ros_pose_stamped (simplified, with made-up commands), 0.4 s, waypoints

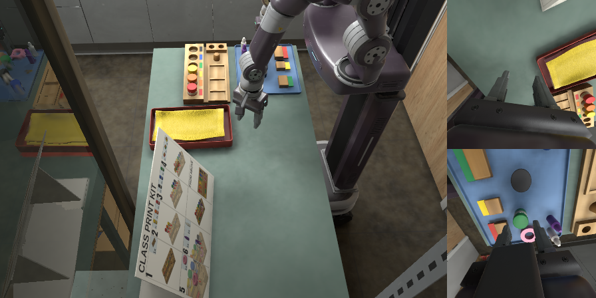R 244 -224 86, 1 1 -100, 100 -6 1, 48. L 379 222 170, -1 0 -100, 78 -63 -1, 50. Base. Camera 539 1010 1120, -6 -58 -81, -99 10 0
right_pose: {position: {x: 0.2439, y: -0.2235, z: 0.0863}, orientation: {x: 0.730, y: 0.684, z: 0.005, w: 0.000}}
right_gripper: {position: 0.0481}
left_pose: {position: {x: 0.3787, y: 0.2218, z: 0.1704}, orientation: {x: -0.903, y: -0.429, z: 0.004, w: 0.003}}
left_gripper: {position: 0.0505}
base: {forward: 0.0000, left: 0.0000, turn_left: 0.000}

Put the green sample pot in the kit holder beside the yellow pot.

right_pose: {position: {x: 0.2428, y: -0.2232, z: 0.0489}, orientation: {x: 0.730, y: 0.684, z: 0.003, w: 0.000}}
base: {forward: 0.0001, left: 0.0001, turn_left: 0.000}
